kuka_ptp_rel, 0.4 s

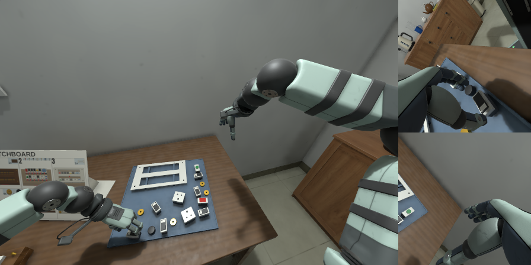R joints 153 40 57 100 71 -16 -33, 511 -232 1127, 0 0 -100, 100 0 0, 81, tips 13 -10 103, 18 89 104, 3 90 105, -11 90 102. L joints 99 59 79 115 59 -31 -135, 376 173 860, 0 0 -100, 32 95 0, 55, tips 13 -6 105, 20 -73 106, 6 -74 106, -8 -34 56. Torso joints 665. Base. Camera 139 -22 1414, 78 -21 -59, -26 -97 0

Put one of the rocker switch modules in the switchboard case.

R: PTP_REL {A1 0.03, A2 0.06, A3 0.01, A4 0.09, A5 0.01, A6 0.03, A7 0.03}
L: PTP_REL {A1 -4.26, A2 -1.75, A3 -3.44, A4 -2.06, A5 -4.19, A6 4.25, A7 -2.79}
